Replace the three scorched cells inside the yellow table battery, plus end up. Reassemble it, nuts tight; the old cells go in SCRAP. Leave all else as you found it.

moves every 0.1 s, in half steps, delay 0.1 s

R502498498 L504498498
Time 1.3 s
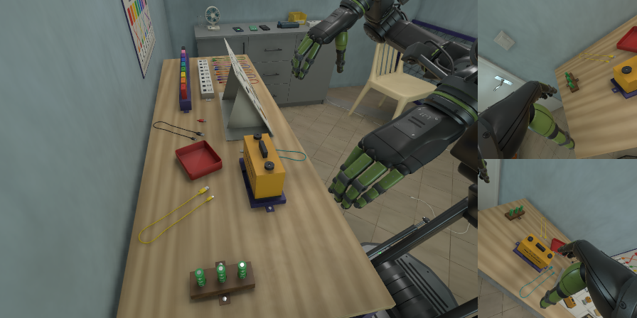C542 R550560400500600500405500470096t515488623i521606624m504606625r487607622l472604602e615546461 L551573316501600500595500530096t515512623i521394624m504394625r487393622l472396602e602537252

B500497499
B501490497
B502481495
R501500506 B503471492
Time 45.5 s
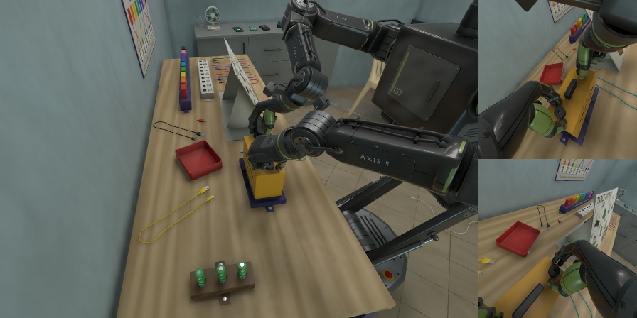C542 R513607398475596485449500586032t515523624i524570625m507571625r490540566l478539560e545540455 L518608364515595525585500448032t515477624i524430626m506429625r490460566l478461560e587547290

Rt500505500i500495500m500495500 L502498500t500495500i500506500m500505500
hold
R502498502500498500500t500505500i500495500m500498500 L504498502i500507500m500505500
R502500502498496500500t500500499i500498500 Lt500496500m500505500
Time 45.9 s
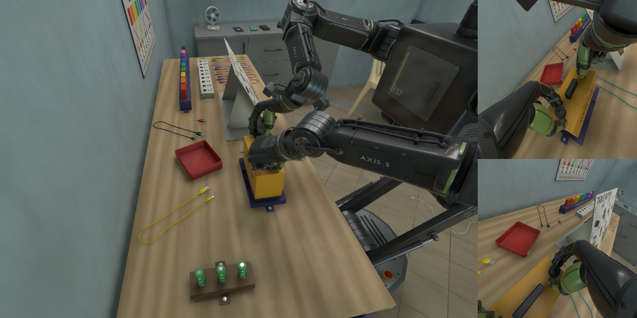C542 R513607398475596485449500586026t515526624i524566625m507569626r490540566l478539560e545540455 L518608364515595525585500448025t515474624i524434626m506433625r490460566l478461560e588547290

R502500502498492500500t501507498i499498499m499495498l501500499 L502498502498498500500t500494499i499505499m500503499l501500499
R502500502500486500500r500500499l501501498 L502498502498496500500t502479493i498511496m499509496r500500497l501500498
R500500502500470500500r500500498 L502498502500492500500t503468487i497517493m499514493l501500497
R500498504498448500500t500506499e507490552 L502498500500486500500t503473489i498514494m499512494r500500497
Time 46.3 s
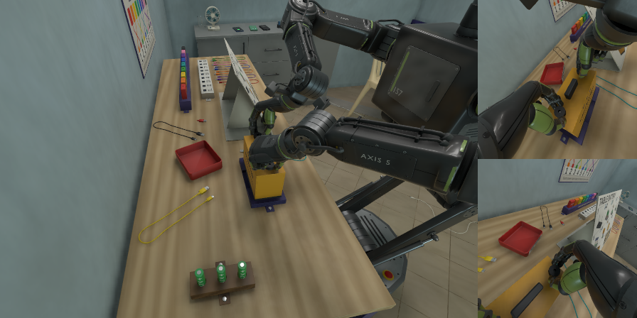C542 R513607398476596484444500583024t516528624i523564625m506568625r490540565l479539559e545540457 L518608364515596525586500449019t515471624i524437626m506436625r490460565l479461559e588546290

R496500504496420500500t499506499i500498500l500500499 L502498500500472500500t504474490i498515495m500512495r500500497l501500497
R495500507496402502500t499507499i500497500r500500499e520498607 L504498502500460500500t504476491r500500497
R497498506496402502500t499508498i500495499m500499500l500500499 L504498502500452500500t503481494i498513496m500509497r500500497l500500498e503468508
R496498504498408502500t500510498i499495499m500498500r500500499 L504498502500448500500t502487496i498510497m499507498r500499497l500500498e500494502
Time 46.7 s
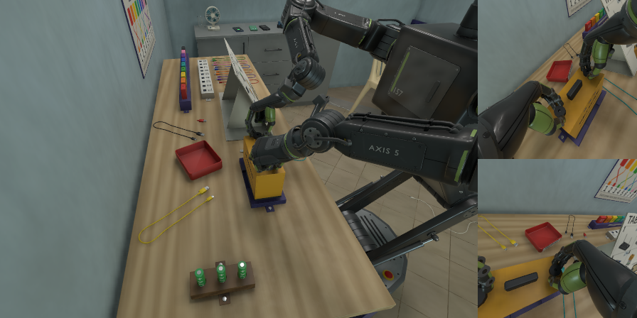C542 R513608398490596472406500534021t516529624i524565625m506564624r490540563l479540557e549538479 L519608364509596528595500470018t514470624i524437626m507436625r490460561l479461555e589539290

R496498502498416502500t500511497i499494498m500496499 L504498502500442500500t502488497i498508498m499506498l500500498
R496498502498422502500t500512497i499493498r500501499l501500499e523500552 L504498500500436500500i498509498r500499497l500499498
R498498500498426500500t500513496i499492498m500495499r500501498e519486532 L504498500500430500500t503486496i498510497m500507497
R498498500498432500500t500514496i499491498l500500499 L506498501500422500500r500499498l500499499
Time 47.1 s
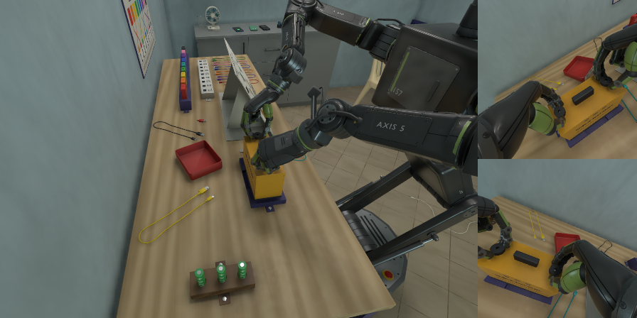C542 R513608398508596473404501474019t516530624i524565625m506564624r490541562l479540556e553538490 L519608364496596529599500514019t514471624i524437626m506436625r490459558l479460552e586539293

R498498500496442502500t500515496m500494499l500501499 L506498501500418500500t503486496i499509497m500506498l500499499
R498498500496448502500t500516495i499490497m500494498r500500499l500501499 L504498504502412500500i499508497r500499499
R498498498498450502500t500517495i498490497r500501498l500501498 L504500504502400500500r500498499l500499499e438496592
R498498498498456502500t500518494i498489497m500494498r500501497 L505500506500396498500
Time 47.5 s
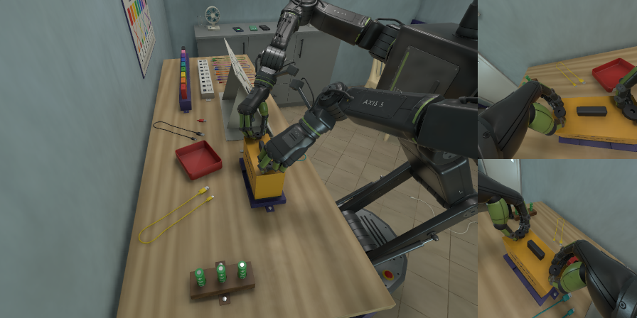C542 R513608398518596477420501440019t516530624i524564625m506563624r490541561l478540555e554540492 L519608364482596523578500563019t515471624i524438626m506437625r490458556l478459551e578540302

R500498500498466502500l500501498 L505498506498406498500t503485496i498508498
R500498500500478500500t500517495i499490497r500501497l500501498 L504498504500428498500t503484495i498509497m500507497
R502498498500490500500t500516495 L504500502500460500500
Rt500517495l500500498 L504500500500486500500
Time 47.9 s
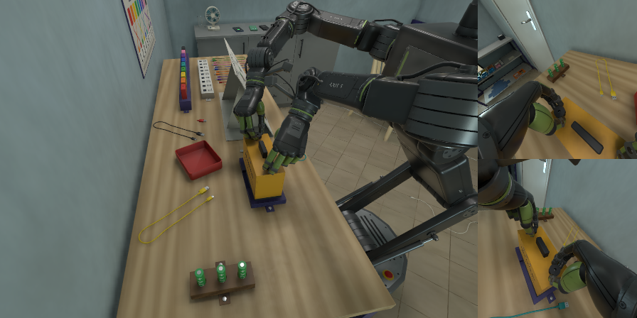C542 R512608398524595482439500421018t516530624i524564626m506563624r490543557l478542552e552548492 L519608364471596505519500598019t515471624i524437626m506436625r490457556l478458551e568542321

Lt503483495i499510497
Rt500513496i499491497m500496499 Lt503482494m500508497
R502498500i499492497 L502498500i498511496
Rt499512497i499493498m500497499r500500499 Lt502484495i498510497m499507497
Rt500505498i499497499m500498499 L502498500500502500500t501493498i499505499m500503499
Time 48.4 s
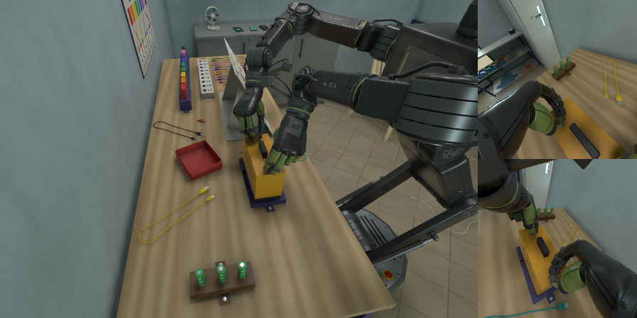C542 R512608398523596482439500421019t516530624i524564625m506563625r490543556l478542551e552548492 L519608364471596504517501599018t515471624i524437626m507437625r490457556l478458551e568542322

Rt500499500i500501500m500501500r500500501 L502498500500504500500t500501500i500499500m500499500
R502498500500506500500t500498500i500502500m500502500r500500501e500488496 L502498498502524500500t500503500i500498500m500498500e510488481
R502498500500514500500t500496500i500504500m500504500 L500498496502550500500t500504500i500496500m500496500
R506496497500524500500t499495500i500505500m500506501r500499502l500500502 L499498494500578500500t500506500i500493499m500494500r500501502l500501501
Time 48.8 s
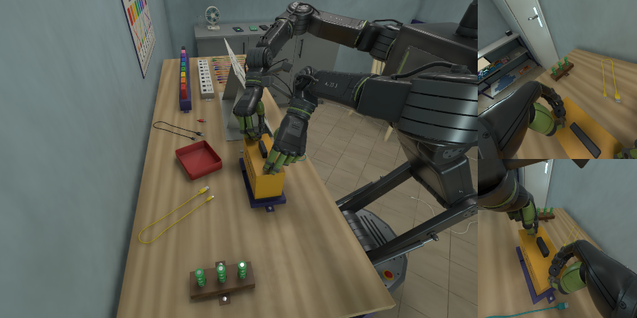C542 R512608398523595481436500423023t517528624i524566625m506565624r490543557l478542551e553545492 L519608364472596508529500596023t515473624i524435626m506434625r490457556l478458551e570540317

R506496497502536500500m500507501r500497504l500499503 L499498492500598500500t500503500m500494500r500502506l501502505e552494407
R506498499502544500500t499498500i500501500m501504501r500497504l501498506e505462491 L501496492500600502500i500497500m500497500r500502504l500501504e560498406
R506500499502550498500m501503500r500499505l501499503e502486498 L501496494500592502500r500503504l501502504e557506420
R506500501502554498500m501501500r500500504e498502496 L500498496500584502500i499501500m500501500r500502504l501502503
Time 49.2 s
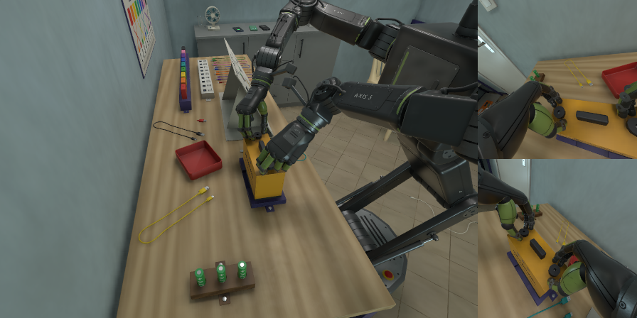C542 R512608398517596476418500443032t516523624i524570625m506571625r490540561l478540555e554539492 L519608364484596524583500556033t515477624i524429625m506428625r490459560l478460555e581539299

R504500502502560498500r500501503l500500502 L496498498500578500500l501501503
R504500502502568500500m500499501r500500502 L496498498500574500500i500501500e531498469
R506500499502576500500r500500502 L498498500502570500500r500500502l500500501e522488482
R506500499502582500500l500500502 L500498498502562500500l500500501
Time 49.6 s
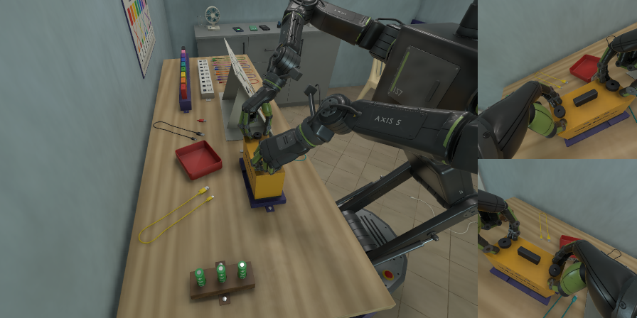C542 R513608398506596472402500479032t515523624i524570625m507571625r490540565l478540557e553539489 L519608364498596528600500508032t515477624i524430625m506430625r490461564l479461558e587540292

R506500499502588498500m499499500 L498496498502556500500r500499501l500500501
R508502497502598498500e471496400 L496496500502552502500r500499501
R508502495502606498500m499500500l501499501e475498382 L498496502500546502500
R508500495502598498500 L500498500500536502500
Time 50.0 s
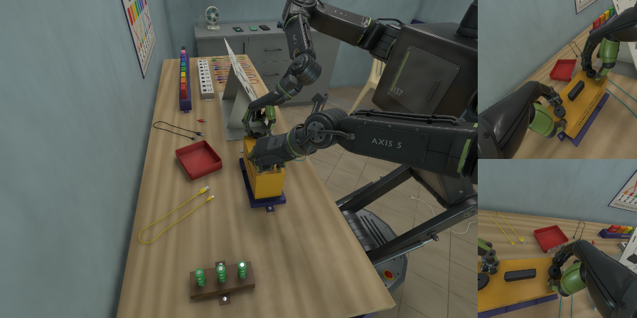C542 R513607398484595474414500552032t515523624i524570625m506570625r490540566l478540559e546537467 L518608364511596527592500462032t515477624i524430625m506430625r491460566l479461559e588543290

R508500495502582496500 L502498500500526500500
R508500499502550498500 L502498502500514500500
R506498501502520498500
R502498504
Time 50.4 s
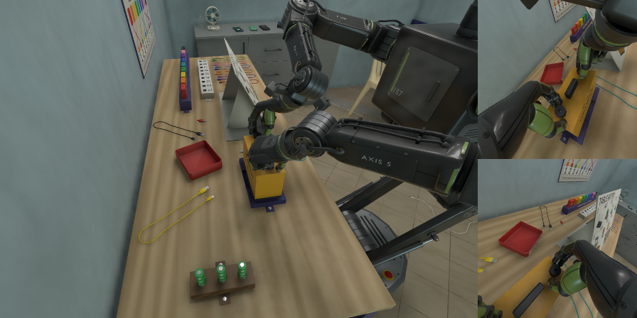C542 R513607397474595485448500586032t515523624i524570625m506571626r490540566l479539560e545540456 L518608363515596525585500448032t515477624i524430625m506430625r491460566l479461559e588547290

Rm501499500
hold
hold
R500498500500498500500t500504500i500495500m500494500 Lt500497500i500505500m500504500
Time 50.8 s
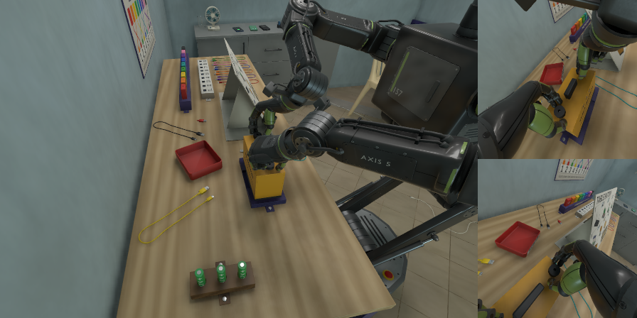C542 R513607398475596485450500586032t515523624i524570625m507570626r490540566l479539560e545540455 L518608364515596525585500448032t515477624i524430625m506430625r491460566l479461559e588547290

Rm500499500
R500498502498498500500t500504500i500495500 Lt500497500i500505500m500504500
R502500502498496500500t500504500i500496500 Lt500497501i500504500m500504501
R502500502500492500500 L502498502500498500500i500501500m500504501
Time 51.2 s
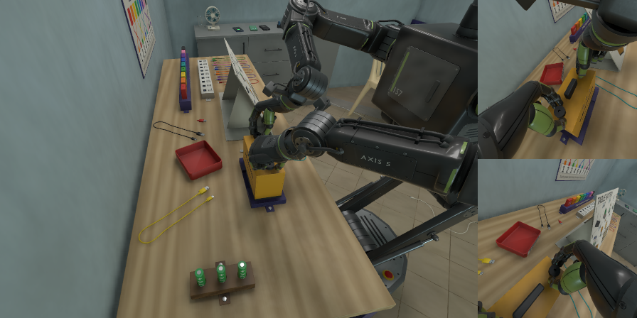C542 R513607398475596484448500585024t516528624i524564626m507569626r490540566l479539560e545540456 L518608364515596525585500448023t515473624i524435626m506434625r491460566l479461559e588547290

R502498502500486500500t500506499i499496499m499495499l500500499 L502498502500496500500t500496500m500499500
R500498502500470500500t500506498r500500499l500500498 L502498502500492500500t500495498i499504499m500503498
R500500504498448502500t500509497i499494498m500493498r500501498e507488550 L504498502500486500500t501486496i498509498m500508497r499500497l500499498
R498500504496422502500r500500497l500501498 L504498502498474500500t502479493i498513496m499512495l501500497
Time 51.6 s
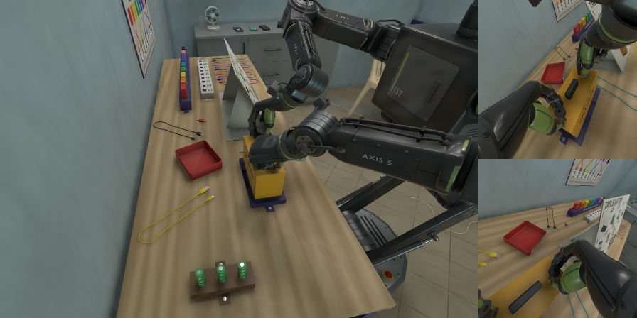C542 R513607397479596480430500571020t516529624i524564625m506565624r490540565l479539558e546538462 L518608364514595527588500453020t515471624i524436626m506435625r490460565l479461559e588545290

R497498506496402500500t500510498i499493499m500498500r500500498l500501498e520496607 L504498500498460500500t503475491i498515495m499514494r500500497l501499497
R497498506498400502500t500511497i499493498r500500498 L504498500498452500500t503476491i498514495m499513495r500500497l501499498e503466508
R498498504498408502500t500513497m500498500l500500499 L504498500500448500500t503477492l501499498e500494502
R498498502498416502500t500515496i499491497m500496499r500501498l500500499 L504498500500442500500t503480493i497512496m500511496r500500497l500500498
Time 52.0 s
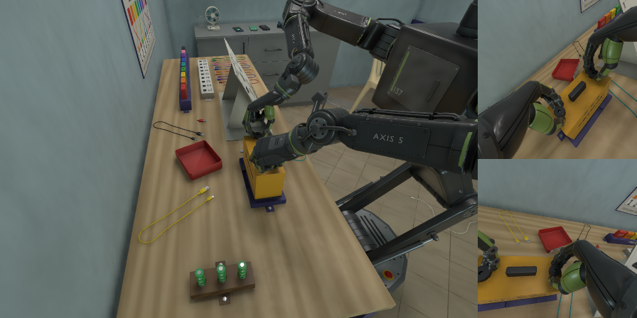C542 R513608398498596471400500509019t516530624i524563625m506564625r490540562l479540556e550538483 L519608364505596528599500484017t515469624i524438625m505437625r490460561l479460555e589539290

R498498500498422500500t500515496e523500554 L506498499500434500500t503481494l500500498
R498500500498426500500t500515495i498489497m500495498r499501498l500500499e519486532 L506498501502428500500t502484495i498510497m500508497r500499497l500500498
R498498500496434500500t500516495m500494498l500501498 L506498501502424500500t502485495l500499498
R498498500496442500500t500517494i498488496r500501498 L506498501500418500500t501486496i498509498m500507498r500499498
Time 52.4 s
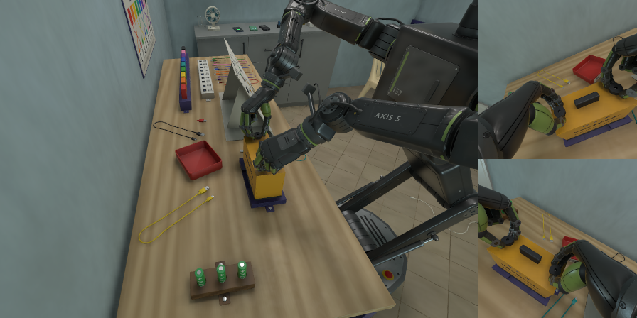C542 R513608398512596474408501461018t516531624i524563626m506565624r490541560l478540555e554538490 L519608364492596528596500528018t515470624i524437625m506437625r490459559l479460553e586539293

R498498500498448500500t501518494m500493498r500501498l501501498 L504498504500412500500t501487496r500499498l500499499
R498498500498452502500t501519494i498487496r500501498 L504498504500402500500i498509497l500499499e440496590
R498498500498458502500t501520493m499492497r500501498l500500498 L505498506500396498500t502488497i499508497m500506498r500499499
R498498500498468500500t501519494r500501498l500500498 L505500506500406498500t502489497i499507498m501505498r499499499e452508591
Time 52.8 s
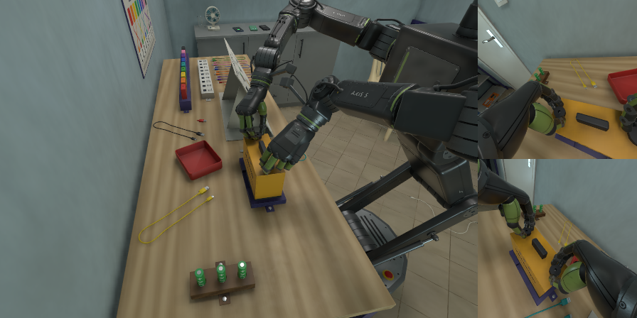C542 R512608398520596479429500430018t515531624i524563626m507565625r490542558l479541553e554542492 L519608364475596516557501582018t514471624i524438626m506437625r490458556l478458551e575539307

R500498500500478500500t501518494i498488496m500493498 L504500504500426498500i499506498
R500498500500490500500m500494498l500501499 L504498502500460500500
Rt501517494r500500499 Lr500499500
R502498500500500500500t501516495i498489496 Lt502488497i498508498m499506498
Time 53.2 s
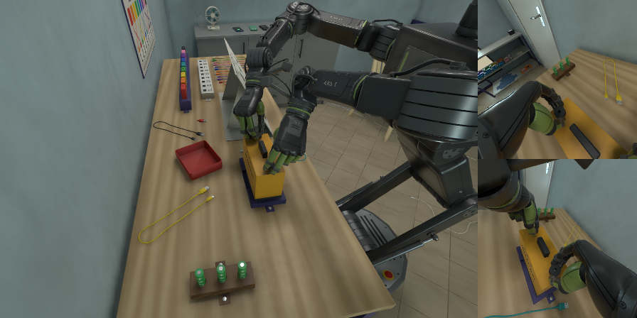C542 R512608398523596482439500421018t516531624i524563626m506565625r490543556l478542551e552547492 L519608364471596504517501599019t515471624i524437626m507436625r490458556l478458551e568541322

Rm500495498 Lt502487497m499507498
hold
Rt500510497i498493498m500497499 Lt501491498i499505498m500504499
Rt500502500i500498500m500499500 L502500500502502500500t500498500i500501500m500501500
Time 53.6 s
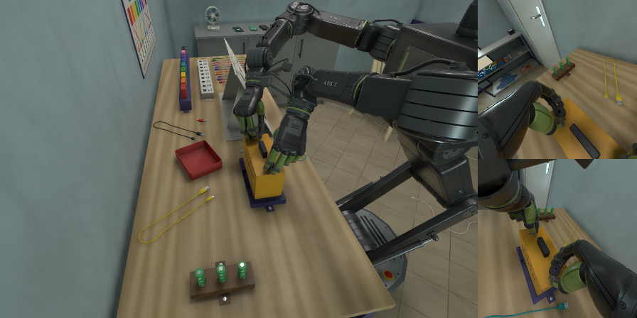C542 R512608398523596482439500421019t516530624i524563626m506565625r490543556l478542551e552547492 L519608364471596504517501599019t515471624i524437626m506436626r490457556l478458551e568541322

R502498500500504500500t500498500i500501500m500501500 L502500500502512500500t500502500i500498500m500498500
R502498500500510500500t500497500i500503500m500503500 L502498498500536500500t500504500i500496500m500496500
R502498500500518500500t500495500i500507500m500506500r500500501l500500501e504474498 L500498496500564500500t500506500i500492500m500494500r500501501l500500501e527486445
R504498500500530500500t500495500i499507499r500498504l500498503 L499498494500590500500t500504500m501495500r500502503l501502503
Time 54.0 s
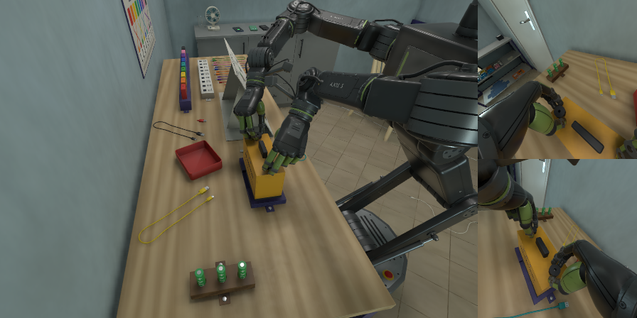C542 R512608398522596480433500426026t516527624i525567626m506568625r490543556l478542551e553545492 L518608364474596512542500591027t515475624i524432626m506432625r490457556l478458551e571539315

R506498497502542500500i499504499m500505500r500499503l501497504 L501498492500602502500i500497500m501496500r500501503l501503504e557496402
R508498497502548498500m500503500r500498506l501499503e503472494 L501498492500596502500r500501506l501502505e558506412
R506498499502550498500i500499500r500500504l501500502e500502500 L499496494500588502500r500501505l500501504e554508427
R504500502502556498500m500499500r500500504l500500502 L498496498500582500500r500500503l500500503
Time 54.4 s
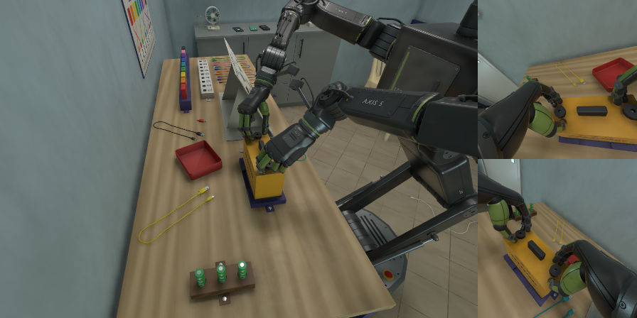C542 R513608398515596475413500451034t516523624i524571625m507573625r490541562l479540555e554539492 L519608364488596526591500542033t515477624i524429626m507429625r490459563l479461557e582539297

R504498502502566500500t499500500m500498500r500500502 L496498500500576500500m500501500r500500502
R504498502502572500500m500497501r500500502l500500502 L498498498502572500500r500500502l501500502e528492475
R504500500500578498500 L498498498502566500500
R506500499502584498500r500499501l500500502 L498498498500560502500l500500501
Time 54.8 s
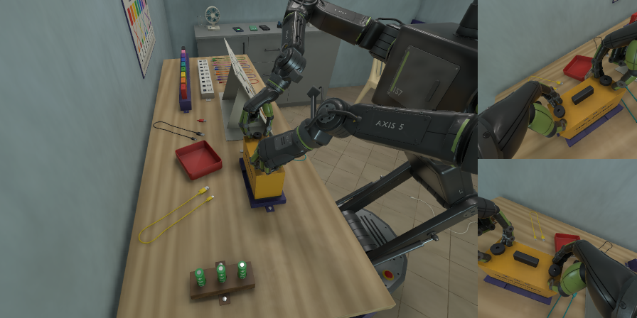C542 R512607398502596471400500494032t515523624i524570625m507570625r490541565l478540557e553538488 L519608364502596529600499495032t515477624i524429626m507430625r490459565l479461559e588539291

R508500497502592498500r500499501e472492408 L496498500500554502500
R508500497502604498500e474494386 L498496500502548502500r500501501
R508500495504604498500m499501500l501500501e477504384 L498496500502542502500
R510500495504592498500e485512399 L502498500500532500500
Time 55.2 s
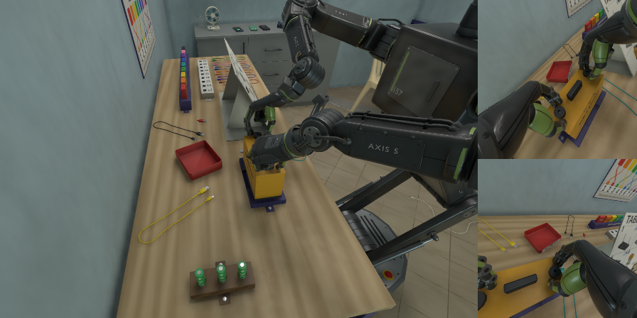C542 R512607398482595476420500560032t515523624i524570625m507570626r490540566l478540559e547537470 L518608364512596527591500459032t515477624i524429626m507430625r490460566l478461560e589542290

R508500497502566498500e492514430 L502496502500520500500
R506500501502532498500e497510466 L502498504
Rl500499500
R502498502m501500500
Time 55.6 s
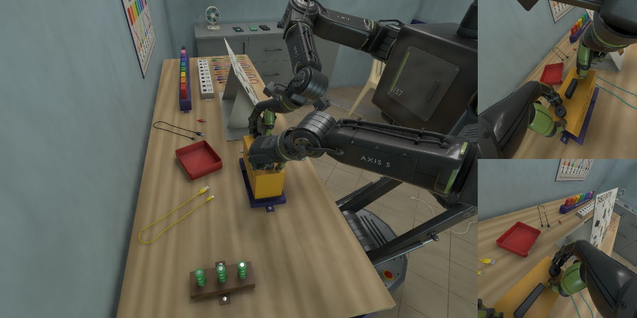C542 R513607397475596485449500586032t515523624i524570625m506571625r490540566l479540559e545539455 L518608364515595526585500448032t515477624i524429626m507430625r490460566l478461560e588546290

R500498500500500500500
hold
Rt500504500i500496500m500495500 Lt500495500i500507499m500505500
Rm500497500
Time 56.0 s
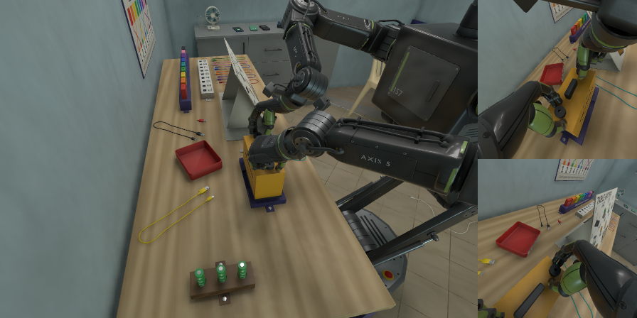C542 R513607397475596485450500586032t515523624i524570625m507571625r490540566l479539559e545539455 L518608364515595526585500448032t515477624i524429626m507430625r490460566l478461560e588547290

R502498504498498500500t500504500i500496500m500500499 Lt500495500i500506500m500505500
R502500502498496500500t500504500i500496500m500500499 Lt500496500i500503500m500504500
R502498502500494500500i500496500 Lt501487496i499506498m499506497r500499499l501500499
R502498502500492500500t500501500i500501500 L502498502498498500500t503472489i497513495m499513494r500500497l501500497
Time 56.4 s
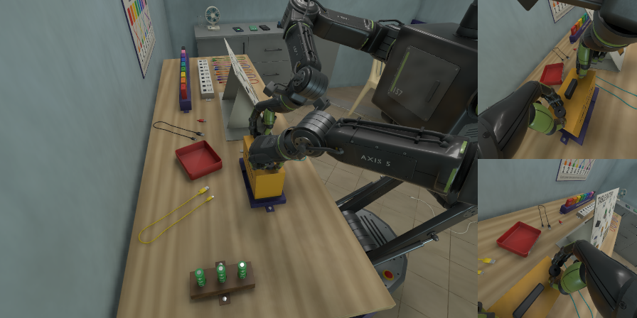C542 R513607398475596485447500585024t515528624i524565625m507570625r490540566l479539559e545539456 L518608364515595526585500448020t515471624i524436625m506436625r490460566l479461559e588547290

R500498502500480500500t502515496i499493498m499493498r500500499l500501499 L502498502498494500500t504468486i497515494m499515493
R500498504500462500500t504532487i497483494m499484494r500500497l500500498 L502496502500490500500t503472488i498514495m499513494r500500497l501500497
R498498504498438500500t506543476i496477490m499478490l501500497e508488564 L502496502500480500500t502478492i498512496m500512495r500500497l501499497
R497498506496412502500t505539479i497477491m499485493r500500497l501501497 L502498500500466500500t501483494i498509497m500510496r500500497
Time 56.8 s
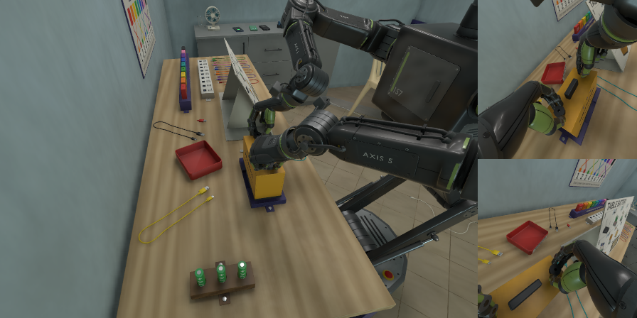C542 R513607397479596480431500573017t515532623i523565625m506564623r490540564l479539558e545538460 L518608364514596526588500453017t515469623i524437625m506436625r490460563l479461556e588545290

R497498506496398502500t505538480i498476491m499485494r500500497l501501497e522500610 L504498500500456500500r500500497l500500498
R497498506498404502500t504536482i498477491m500487495r500500497 L506500501500452500500t502481494i499510497r500500497l500500498e504478504
R494496505498412502500t503531485i495482493m501488496r500500497l500500498 L506498499500448500500t502483495i499509498m500509497l500500498e498502502
R494496503498418502500t502525489i495487495m501491497r500500497l500500498 L504498500500438498500t502484496i499508498r500499498l500499498
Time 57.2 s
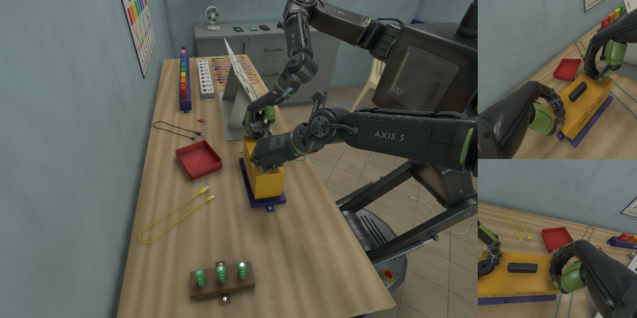C542 R513608398497596471401500511015t515533623i527562625m505564623r490540560l479540554e549538480 L519608364505596529599500483018t514470624i524437625m506436625r490460559l479460553e589538291

R494498501496424500500t502520492i496489496m500493498l500500498e522494544 L504498500500430500500t502483494i498509497m499510496
R496498500496430500500t502517494i497491497m500496499r500501498l500501498 L504498500500426500500t502485496i498508498m499509497r500499498l500499499
R498496498498438502500t501516495e507494511 L504498502500422500500t502484495r499499499l500499499
R496496498498444502500i498489497r499501499 L504498502500418500500t502482494i499509497m500510496
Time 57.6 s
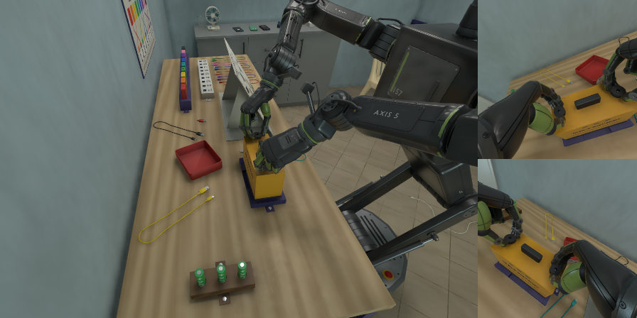C542 R513608398514596475412501453018t515532623i524564625m505564623r491541557l479541552e554537491 L519608364488596526591500540018t514470624i523437625m506436625r490459557l478459551e583539297

R496496498496448502500t501519493i498487496m501494498r499501499l500501499 L506500501502408500500m500509496r500498499l500499500
R498496500496452502500t502523492i498487496m501493498 L504500504502396500500t503483495i499508498e439500598
R500496500498460502500t502524491i497487496r500502499 L504498504500398498500t503484495i498507498m499508497
R500496498498472500500t502524491i497486495m500493498 L504498504498412498500
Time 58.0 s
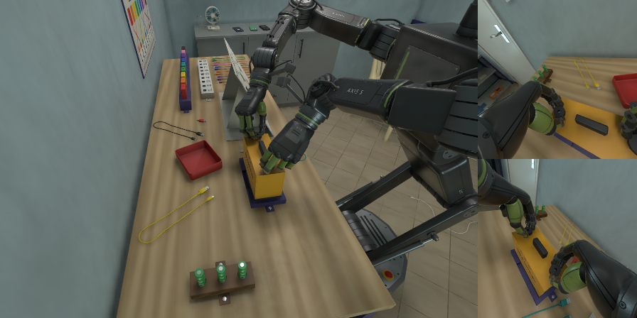C542 R512608398522596481433500426017t516532624i525564625m506564624r490542556l478542551e553545492 L519608364473595513542500591018t514470624i524438625m506436625r490457556l478458551e571539315

R500498498500484500500t501523491 L504500502500440498500
Rt501522492 L504500500500474500500
Rt501521492i497487495m500494498 Lt502486496m500508497
Lt502490497i499505498m500506498
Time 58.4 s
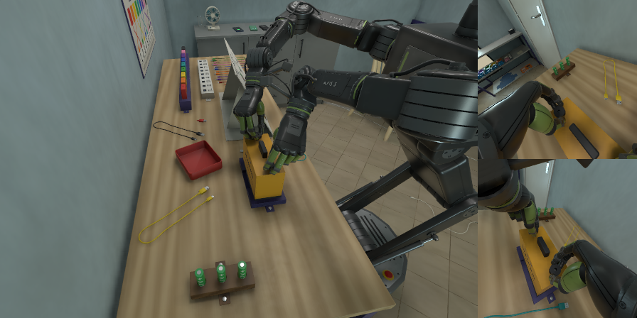C542 R512608398523596482439500421017t516532624i524564625m506564624r490543556l478542551e552547492 L519608364471595504517501599018t514470624i524437625m506436625r490457556l478458551e568541322

R500496500500500500500t500519493i498488496m500495498 Lt502488497i499506498m500507498
Rt500509497i499494498m500497499 Lt501494499i500503499m500503499
Rt500499500i500500501m501500500 L502498498500504500500t499500500i500500501m499500500
R502498500500506500500t500498500i500502500m500502500 L502498498500522500500t500502500i500498500m500498500
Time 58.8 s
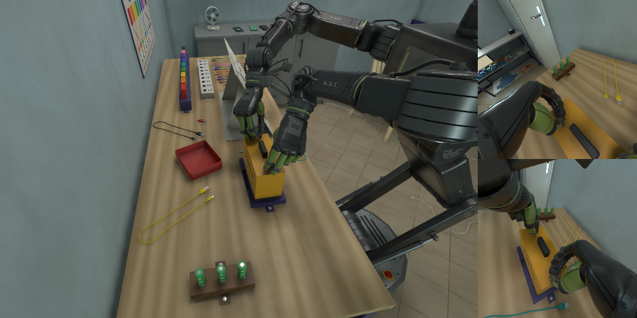C542 R512608398524595482439500421018t516531624i525564625m505564623r490543556l478542551e552547492 L519608364471596504517501599020t514471624i524437625m506436625r490457556l478458551e568541322

R502498500500514500500t500496500i500504500m500505500 L502498496500548500500t500504500i499496500m500496500e520486458
R504496500500524500500t500496500i500504499m500505500e506466497 L501498494502576500500t500505500i500493500m500494500r500501502l500501502
R506496497502536500500t500497500m500502500 L499498494502598500500i500494500m500496500r500501504l501502503
R508498497502544500500t500497500i499502500m500500501r500499504l500499503e505456489 L499496494500602502500t501502500i500497500r500503505l501503504e560498404
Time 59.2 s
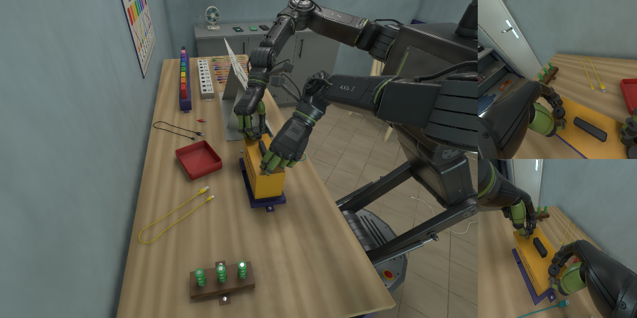C542 R512608399521595479429500430027t516526624i525569625m506569624r490543556l478542551e553544492 L519608364476596516556500583030t514476624i524431626m506431625r490458557l478459552e572539313

R506500497502548500500t499498500m500500501e502484496 L499496494500592502500r500501506l500501505
R506500501502552498500m501501501r500497504l501498506e496512498 L498496496500584502500
R504500504502560498500t499499501r500499505e492524497 L498498498500580500500r500499503l500500503
R502498504502570500500m500502501r500499505l500500503 L498498500500576500500r500500502e535498465
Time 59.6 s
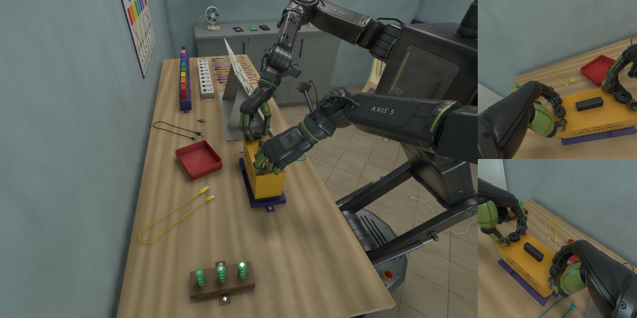C542 R513608398511596473406501466031t515524624i524570625m506569624r490540562l479540557e554540491 L519608364494596528598500522032t515477624i524429626m506430625r490459564l478461558e586539294

R504498502502578500500l500500502 L498498500500570500500l501500501
R506498497502582500500 L498496498502562500500r500501501l501500501e511494491
R506500497502584498500 L498496498502556502500l500500501
R506500497502594498500 L496496500502550502500
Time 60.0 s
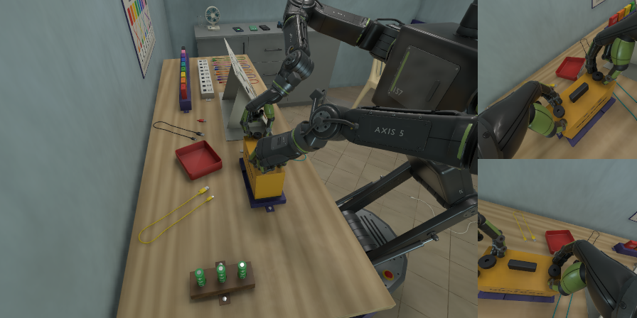C542 R513607398495596471401500517032t515524625i524570625m506570625r490540565l479540558e550540484 L519608364507596528598499480032t515477624i524429626m506430625r491460566l479461559e589538291

R508502497502604498500e474500386 L498498502500546502500
R508500495504600498500e481502385 L500498502500538502500
R508498495504584498500 L502498500500528500500
R508498497502552498500 L502498502500516500500
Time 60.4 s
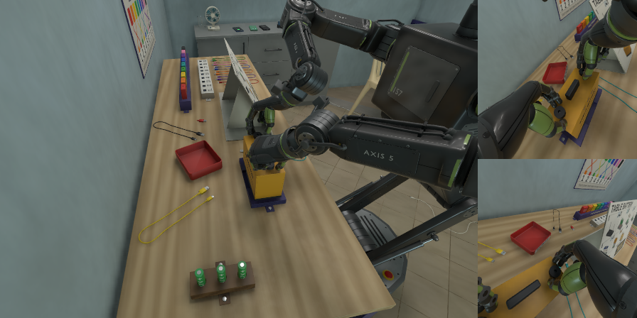C542 R512607397476595482441500581032t515524625i524570625m506571625r490540565l479540558e545541459 L518608364515595526586500450032t515477624i524429626m506430625r490460566l478461560e588546290

R506500501502522498500r500500501l500500501
R502500504
R502498504500500500500
hold
